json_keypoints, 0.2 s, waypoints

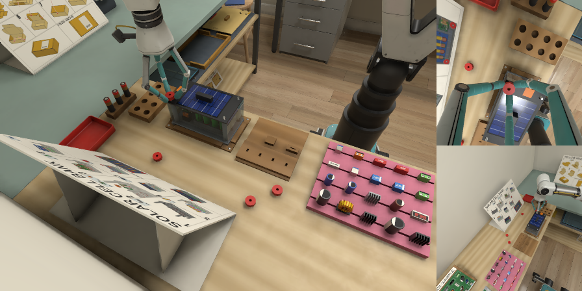R 466 -532 936, 0 0 -100, -98 17 0, 20, tips 0 -17 199, 14 8 199, -14 8 198. Base. Camera 872 -144 1409, -52 -32 -79, -45 89 -7
{"arm": {"points": [466.2, -532.5, 1056.0, 486.2, -535.9, 936.0, 446.7, -528.9, 936.0], "thumb": [0.0, -16.9, 198.8], "index": [14.0, 8.4, 198.8], "middle": [-13.8, 8.4, 198.3]}, "base": [0.0, 0.0, 0.000]}

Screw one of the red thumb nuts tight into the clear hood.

{"arm": {"points": [467.2, -534.1, 1052.1, 479.1, -536.0, 932.0, 453.7, -531.5, 932.2], "thumb": [0.0, -11.2, 197.8], "index": [6.0, 2.7, 195.9], "middle": [-7.8, 2.4, 196.3]}, "base": [-0.4, -0.4, 0.000]}
